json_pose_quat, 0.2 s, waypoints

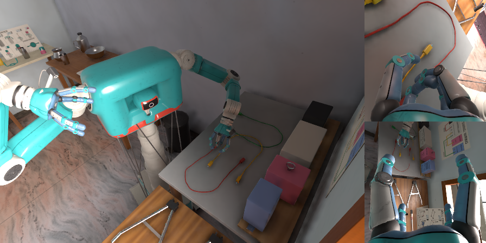R 339 -261 501, 38 76 -53, 92 -37 12, 126, tips 0 -73 123, 72 0 123, 0 72 123, -72 0 123. L 389 189 60, 22 -65 -73, 24 -69 68, 0, tips 0 -14 99, 22 0 123, 0 14 78, -22 0 123. Base. Camera 884 -273 834, -65 38 -65, 57 81 -10
{"right": {"position": [0.339, -0.261, 0.501], "rotation": [0.226, -0.708, -0.512, -0.429], "gripper": 0.126, "thumb": [0.000, -0.073, 0.123], "index": [0.072, 0.000, 0.123], "middle": [0.000, 0.072, 0.123], "ring": [-0.072, 0.000, 0.123]}, "left": {"position": [0.389, 0.189, 0.060], "rotation": [0.361, 0.918, 0.152, 0.060], "gripper": 0.000, "thumb": [0.000, -0.014, 0.099], "index": [0.022, 0.000, 0.123], "middle": [0.000, 0.014, 0.078], "ring": [-0.022, 0.000, 0.123]}, "base": [0.000, 0.000, 0.000]}

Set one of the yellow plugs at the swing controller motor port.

{"right": {"position": [0.340, -0.260, 0.501]}, "left": {"position": [0.392, 0.183, 0.054], "rotation": [0.360, 0.919, 0.150, 0.062], "thumb": [0.000, -0.024, 0.085], "middle": [0.000, 0.017, 0.079]}, "base": [-0.001, 0.000, -0.001]}
